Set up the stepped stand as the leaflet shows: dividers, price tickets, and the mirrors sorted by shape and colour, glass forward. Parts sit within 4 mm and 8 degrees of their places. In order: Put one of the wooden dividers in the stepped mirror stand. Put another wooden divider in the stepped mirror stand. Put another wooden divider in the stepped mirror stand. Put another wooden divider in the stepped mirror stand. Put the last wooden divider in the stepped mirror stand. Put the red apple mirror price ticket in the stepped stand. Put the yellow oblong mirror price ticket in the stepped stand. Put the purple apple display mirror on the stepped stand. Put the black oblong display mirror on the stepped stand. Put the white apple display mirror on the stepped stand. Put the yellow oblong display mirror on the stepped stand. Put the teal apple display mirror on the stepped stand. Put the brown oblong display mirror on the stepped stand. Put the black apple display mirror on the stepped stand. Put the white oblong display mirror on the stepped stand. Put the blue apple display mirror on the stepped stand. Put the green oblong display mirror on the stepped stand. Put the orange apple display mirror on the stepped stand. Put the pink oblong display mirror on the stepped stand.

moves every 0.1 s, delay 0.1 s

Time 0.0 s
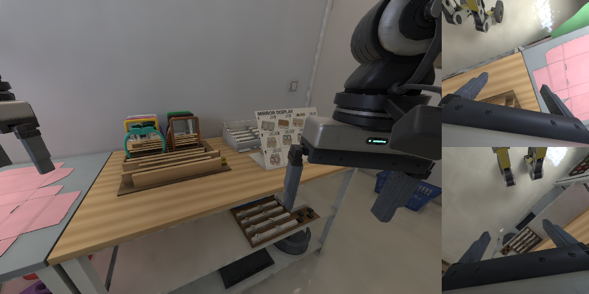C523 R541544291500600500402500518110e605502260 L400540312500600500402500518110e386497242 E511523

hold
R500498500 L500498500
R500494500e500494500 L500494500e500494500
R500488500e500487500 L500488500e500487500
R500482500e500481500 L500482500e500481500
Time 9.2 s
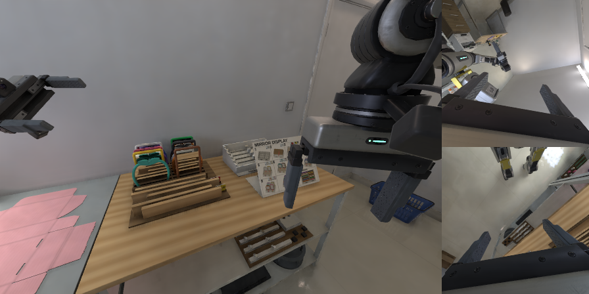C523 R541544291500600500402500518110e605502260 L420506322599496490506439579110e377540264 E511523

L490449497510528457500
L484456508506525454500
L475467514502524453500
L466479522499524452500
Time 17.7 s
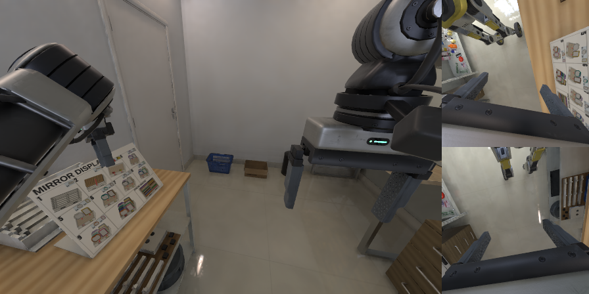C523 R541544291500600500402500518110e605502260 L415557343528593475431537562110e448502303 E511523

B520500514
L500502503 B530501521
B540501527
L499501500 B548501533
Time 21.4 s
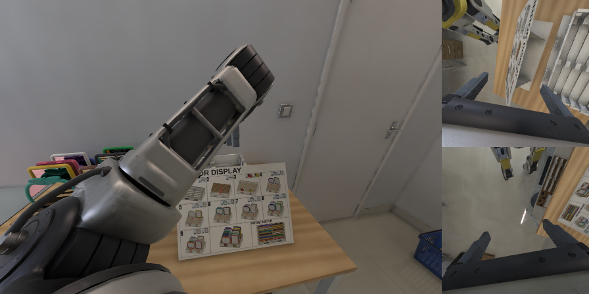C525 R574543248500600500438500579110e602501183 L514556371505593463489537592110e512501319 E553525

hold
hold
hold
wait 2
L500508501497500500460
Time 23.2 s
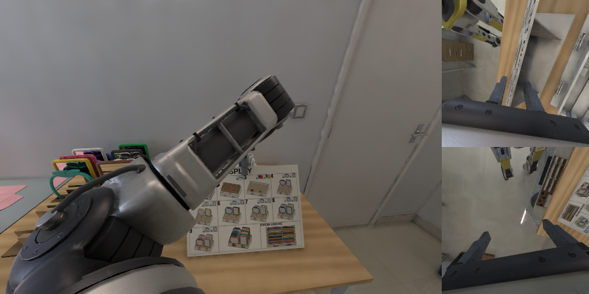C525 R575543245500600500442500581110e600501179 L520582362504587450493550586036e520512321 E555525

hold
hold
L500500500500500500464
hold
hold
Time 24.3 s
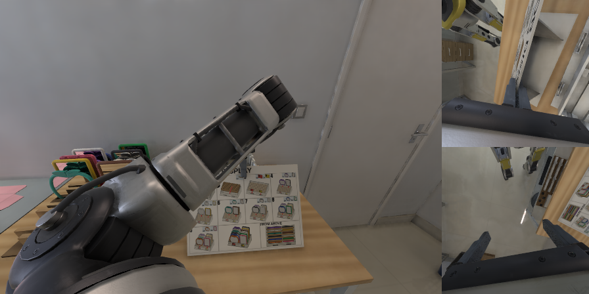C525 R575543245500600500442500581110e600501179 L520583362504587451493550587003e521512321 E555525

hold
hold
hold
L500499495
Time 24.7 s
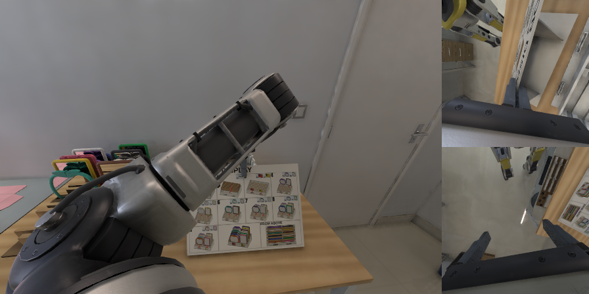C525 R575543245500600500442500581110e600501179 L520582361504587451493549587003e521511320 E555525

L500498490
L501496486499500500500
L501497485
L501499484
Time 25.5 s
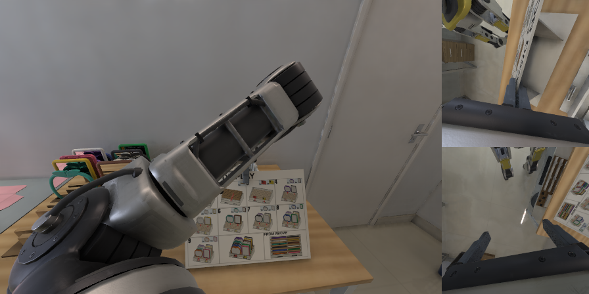C525 R575543245500600500442500581110e600501179 L521583351504587450493550586003e526508312 E555525

hold
L500500500500500500500
hold
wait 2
L499493504
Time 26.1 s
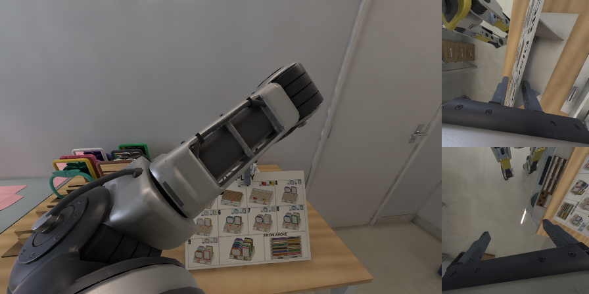C525 R575543245500600500442500581110e600501179 L521584351504587450493550586030e526508312 E555525

L499485508
L499478513
L499476514
L499478513e489493508
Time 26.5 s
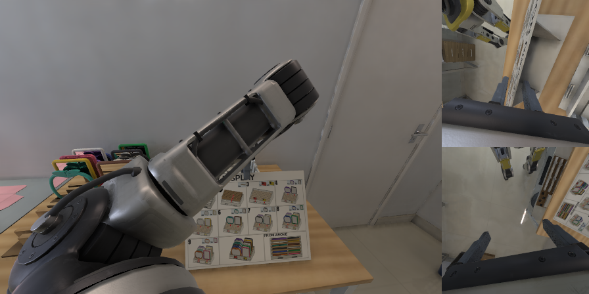C525 R575543245500600500442500581110e600501179 L521578354504587450493550586030e524507314 E555525

L499483510
L500490506
hold
hold
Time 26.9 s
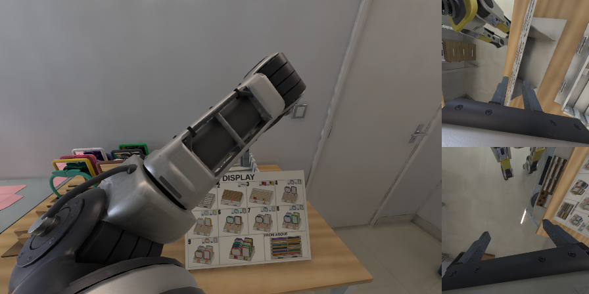C525 R575543245500600500442500581110e600501179 L521570359504587450493550586030e521505316 E555525

hold
hold
L498503510504500500500
L497508520508500500500
L496514530511500501500
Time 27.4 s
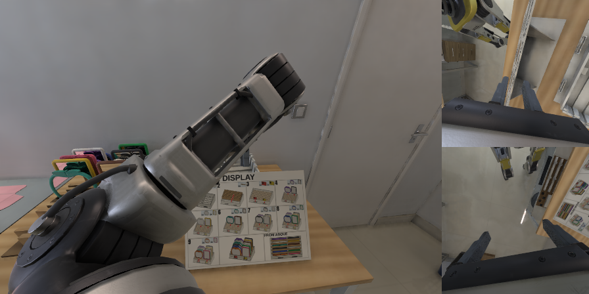C525 R575543245500600500442500581110e600501179 L520571360504588452493548587030e521505317 E555525

L495521535514500501500
L495533535514499501500
L495542532513498501470
L495548531512497502500
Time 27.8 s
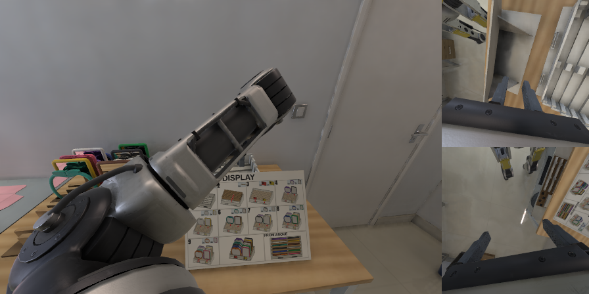C525 R575543245500600500442500581110e600501179 L518580374503595468492532594030e520511321 E555525

L496549531512497502500e498526513
L496549530512498501500
L496547529512498500500
L496541526511498501500
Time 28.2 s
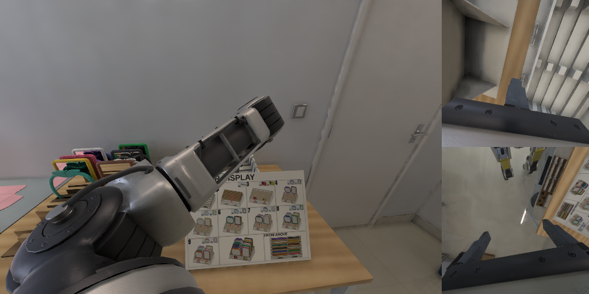C525 R575543245500600500442500581110e600501179 L516600387501599485487515598000e519523327 E555525

L497534522509499501500
L498525516507500500500
L499517511505500500500
L500509505
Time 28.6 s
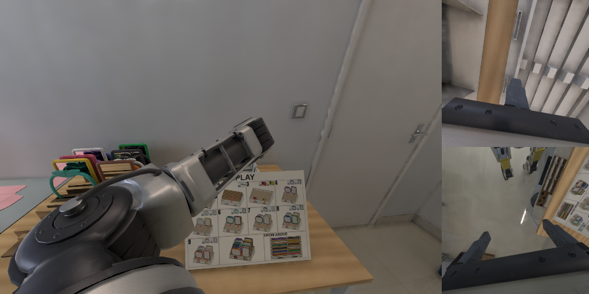C525 R575543245500600500442500581110e600501179 L515615396500600498486502599000e517533330 E555525

L500503501
hold
hold
hold
hold
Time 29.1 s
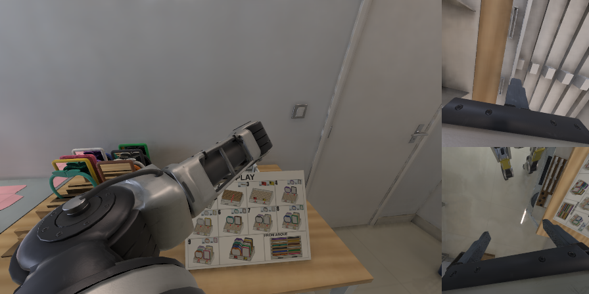C525 R575543245500600500442500581110e600501179 L514618397500600500486500599000e517535331 E555525

hold
Le497495502
Le493489504
Le490487507
Le489487507
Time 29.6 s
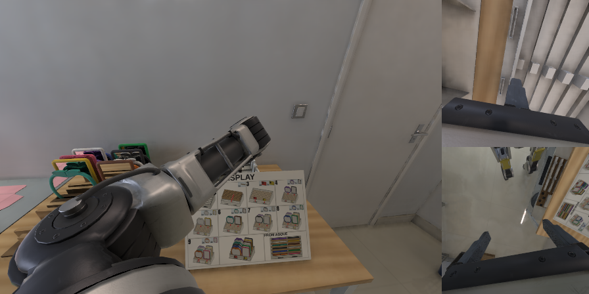C525 R575543245500600500442500581110e600501179 L515617397500600500486500599000e516533332 E555525

L500500500e489488506
Le489490506
hold
hold
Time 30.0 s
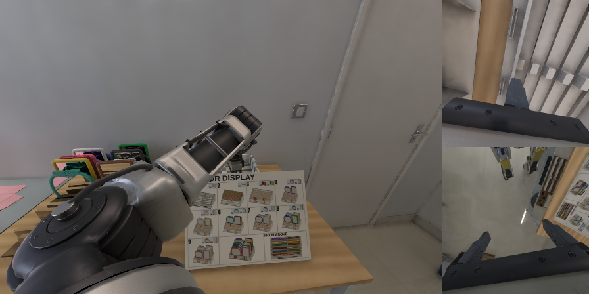C525 R575543245500600500442500581110e600501179 L514618397500600500486500599000e511528334 E555525

hold
L500508504
L500516507e498521504
L500520508500499500500e500528503
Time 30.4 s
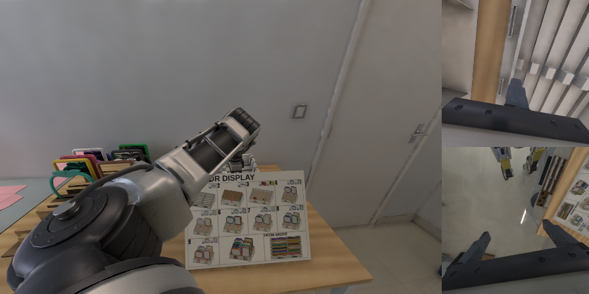C525 R575543245500600500442500581110e600501179 L514620399500600500486500599000e510529335 E555525

L501520506e500527502
Re500500499 L501519503e499523501
L500517501e500520500
L500515500e500516499
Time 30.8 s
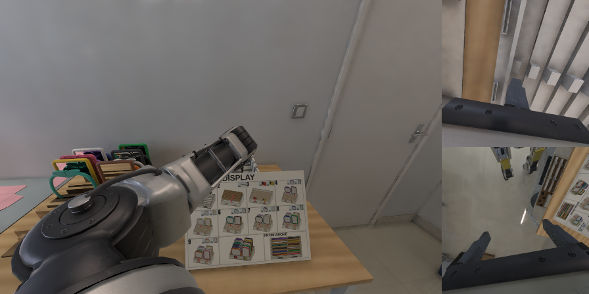C525 R575543245500600500442500581110e600501179 L515628401500600500485500599000e510540336 E555525

L500513500e499513500
L500507501e499508500
hold
hold
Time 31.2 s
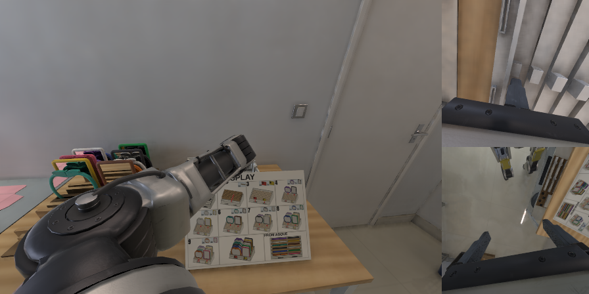C525 R575543245500600500442500581110e600501179 L514632401500600500485500599000e510546336 E555525

hold
L501501494
L502501489
L503500487e515492489
L503499484e516496489
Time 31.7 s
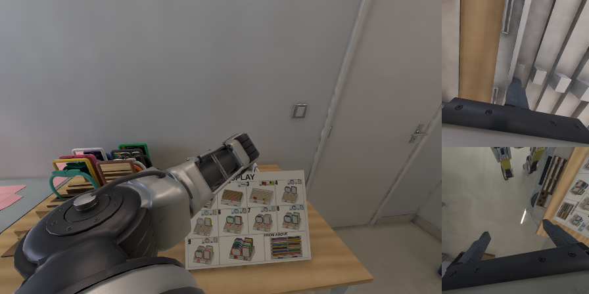C525 R575543245500600500442500581110e600501179 L515632399500600501485499599000e512544334 E555525

L503499480e515495489
L504499477e515493488
L505499477e515494487
L505499477e514495488
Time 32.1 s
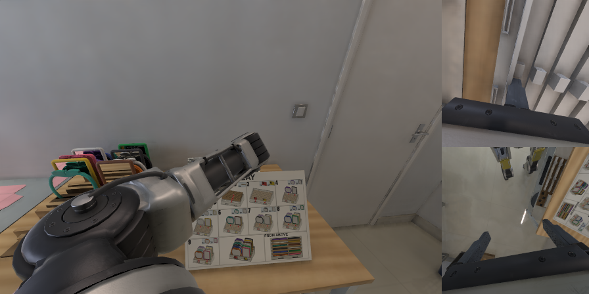C525 R575543245500600500442500581110e600501178 L515632395500600502485498599000e517542330 E555525

L505499477e512494490
L505499478e511493489
L505499482
hold
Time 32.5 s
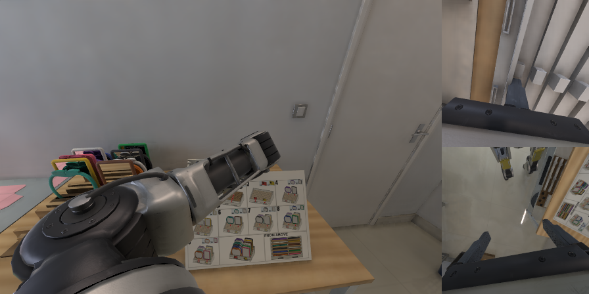C525 R575543245500600500442500581110e600501178 L516632390500600503486497599000e522540326 E555525

hold
hold
hold
hold
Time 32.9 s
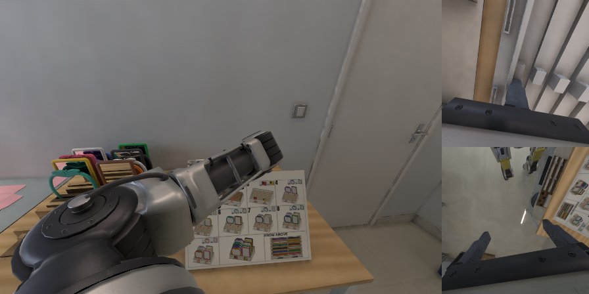C525 R575543245500600500442500581110e600501178 L516632389499600502486498599000e522540326 E555525

hold
hold
L504499490
L504499487
L504499487
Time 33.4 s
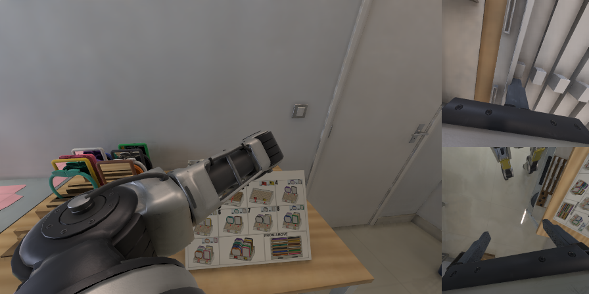C525 R575543245500600500442500581110e600501178 L516632388500600502485498599000e523539326 E555525

hold
hold
hold
hold
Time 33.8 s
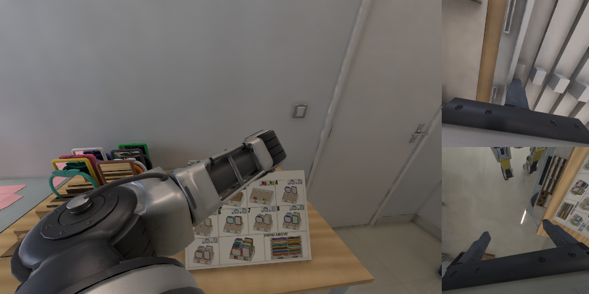C525 R575543245500600500442500581110e600501178 L516632387500600502485498599000e524539325 E555525

L502500498
L500498502
L500490503
L499481502
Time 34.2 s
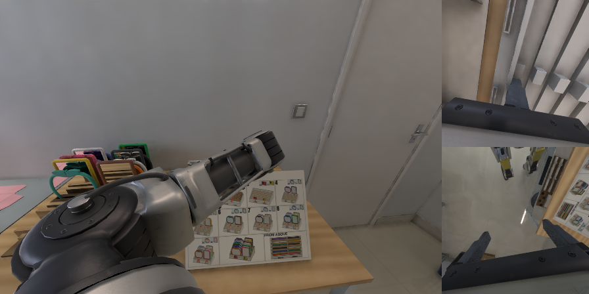C525 R575543245500600500442500581110e600501179 L516632387500600500486500599000e523539326 E555525

L500471501
L500466500500500500528
L500469500
L500477500
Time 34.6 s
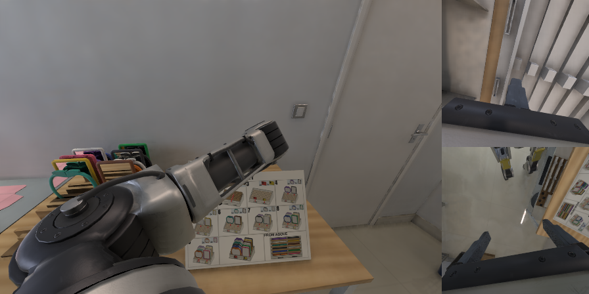C525 R575543245500600500442500581110e600501179 L516621388500600500485500599002e524532325 E555525

L500488500
hold
hold
hold
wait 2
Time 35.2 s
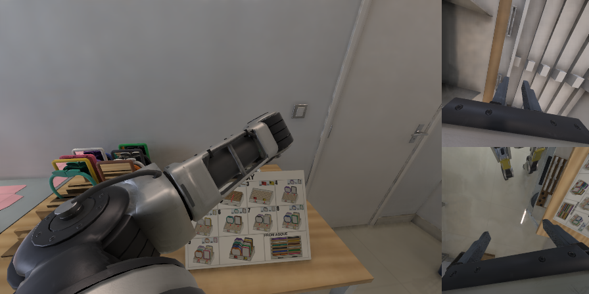C525 R575543245500600500442500581110e600501179 L516615388500600500485500599028e524528323 E555525

hold
L489500501501500500500
L476500501
L462500501503500500500
L453501499504500500500
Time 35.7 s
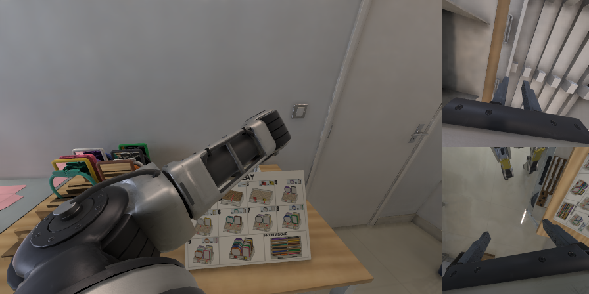C525 R575543245500600500442500581110e600501179 L509615388500600501485499599028e523527324 E555525

L448501497504500501500e485486511
L446500494504500501500
L446500490504500501500
L446501488504500501500
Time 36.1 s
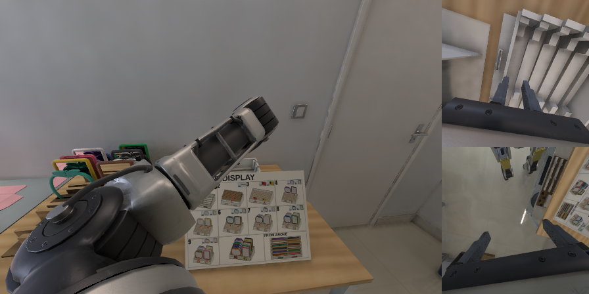C525 R575543245500600500442500581110e600501179 L487615386499600508485492599028e517522328 E555525

L448501485504501501500
L449500482504501500500
L450500479504500500500
L450501477504500501500
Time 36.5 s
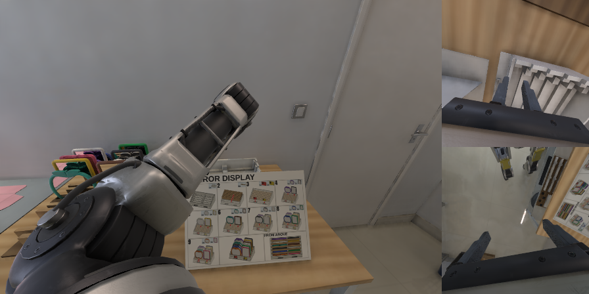C525 R575543245500600500442500581110e600501179 L465615379499599514486486598028e507515333 E555525

L452501476504501501500
L453501474503501501500
L454500471503500501500
L455500470504500501500
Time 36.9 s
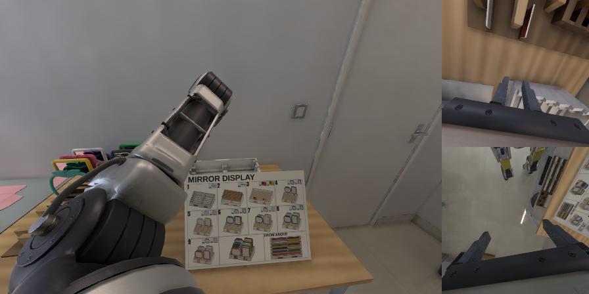C525 R575543245500600500442500581110e600501179 L444616368498598519486481597028e493510338 E555525

L456501469504501501500e463499508
L456501468504501501500
L457501467504500501500
L458500467504500501500
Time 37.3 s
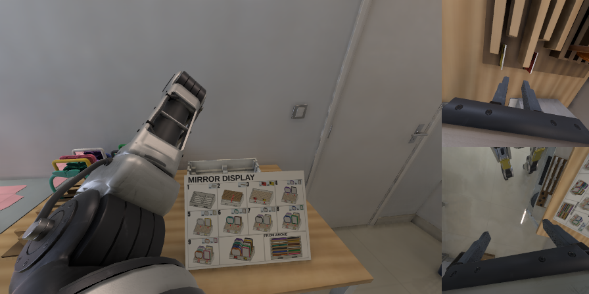C525 R575543245500600500442500581110e600501179 L425616354497597525487475596028e478510341 E555525

L459500466504501501500
L461501466504501500500
L465501470504500500500
L471500476503500501500
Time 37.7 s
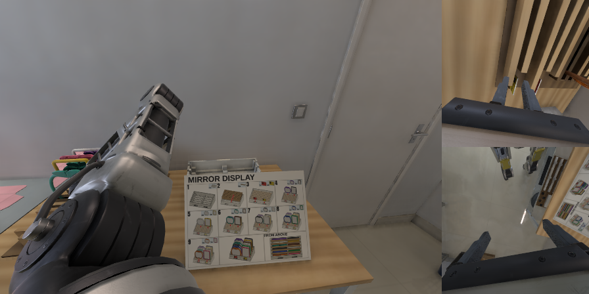C525 R575543245500600500442500581110e600501179 L408616339497595531488469594028e463516343 E555525

L479500482502500501500
L486500488
L493500494
hold
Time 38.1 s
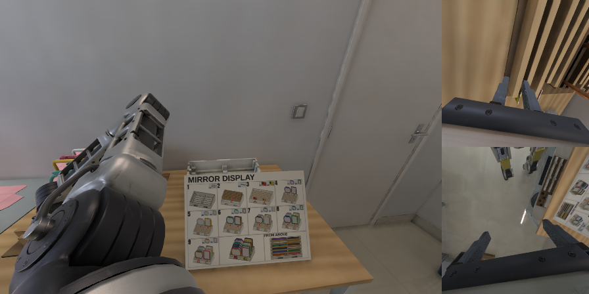C525 R575543245500600500442500581110e600501179 L400616332496594533488466593028e453522343 E555525

hold
hold
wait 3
L491503502
L481506505
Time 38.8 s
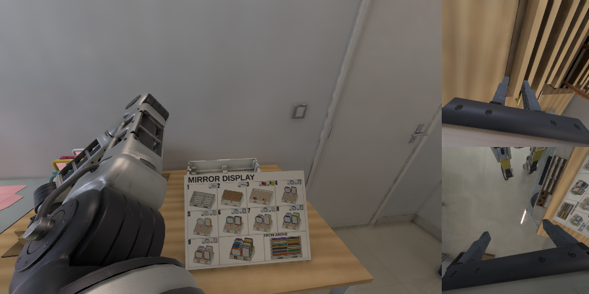C525 R575543245500600500442500581110e600501179 L400617332496594533488466593028e452522343 E555525

L469509507
L462510509
L458511509
L458511507
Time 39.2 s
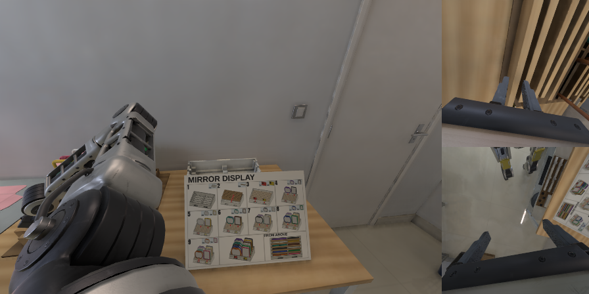C525 R575543245500600500442500581110e600501179 L386620335496594533488467593028e444527341 E555525

L464510503501500501500
L473509499
L484510499
L493511500
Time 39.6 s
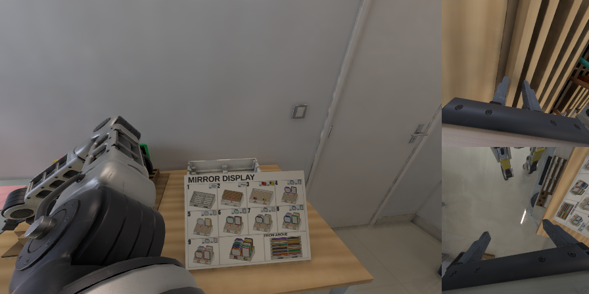C525 R575543245500600500442500581110e600501179 L372625336496594534488466593028e433534337 E555525

hold
L500502499
L500500496
L500501494499500500500
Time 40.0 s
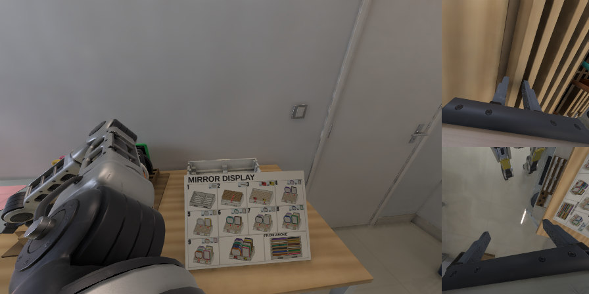C525 R575543245500600500442500581110e600501179 L371627336496594534488466593028e431536336 E555525

L500502496494500499500
L500504498489500498500
L501505501486500498500
L500504501486500499500
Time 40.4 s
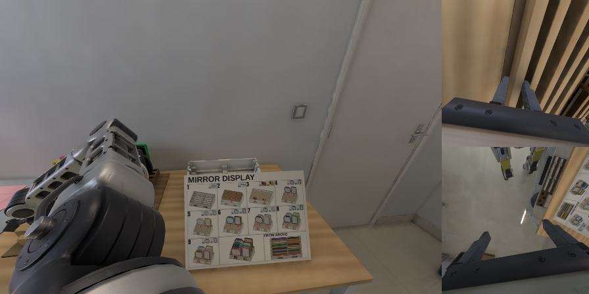C525 R575543245500600500442500581110e600501179 L371628335498597524488476596028e431536336 E555525

L500502501492500500500
hold
L500500500
L500500500500500500472
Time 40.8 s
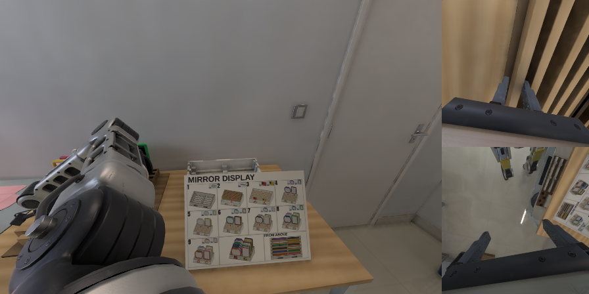C525 R575543245500600500442500581110e600501179 L371629335498599514488486598028e432536336 E555525

hold
L500500500
hold
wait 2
L500490497499500500500
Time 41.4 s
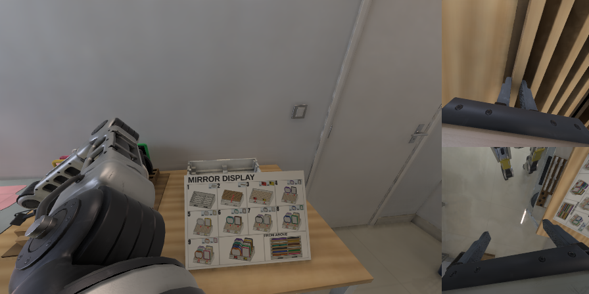C525 R575543245500600500442500581110e600501179 L371629335498599514487486598018e432536336 E555525

L501479493498500500500
L501467493495500499500
L501461496492500499500
L500465500491500499500
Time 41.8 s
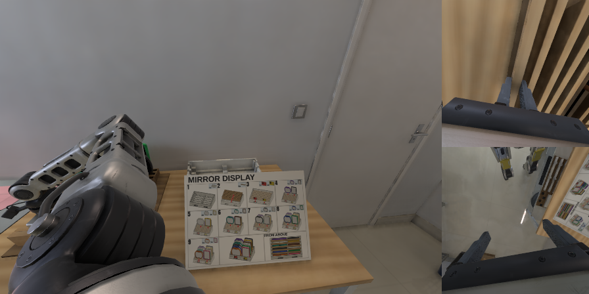C525 R575543245500600500442500581110e600501179 L372619333499600509487491599018e435534338 E555525

L500474501493500499500
L500486501496500499500
hold
hold
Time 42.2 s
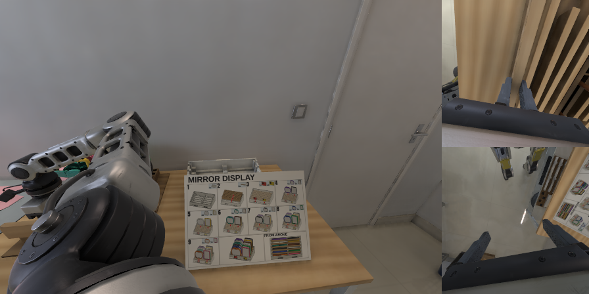C525 R575543245500600500442500581110e600501179 L372610333500600500487500599018e439532340 E555525

L500500500
L502500501
L509498506
L519497513
L531496521
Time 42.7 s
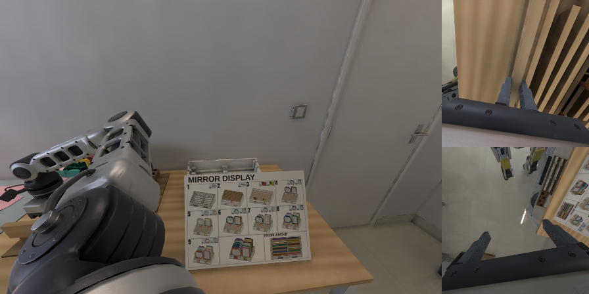C525 R575543245500600500442500581110e600501179 L373610334500600500487500599018e441531340 E555525

L540496526
L546497527
L548497526
L548497525
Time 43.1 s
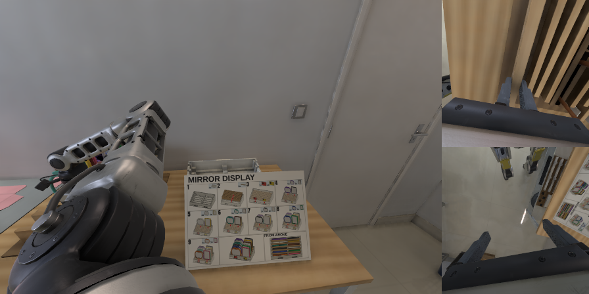C525 R575543245500600500442500581110e600501179 L389609344500600500487500599018e455525344 E555525

L549497525500500500500
L550498523
L551498522
L551497520500501500500
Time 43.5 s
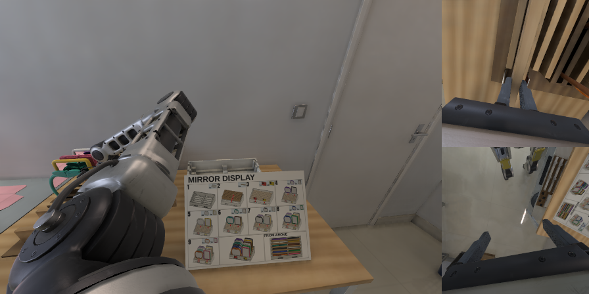C525 R575543245500600500442500581110e600501179 L410608355499600500487500599018e473520345 E555525

L551497519
L552497519
L552498518
L552498518
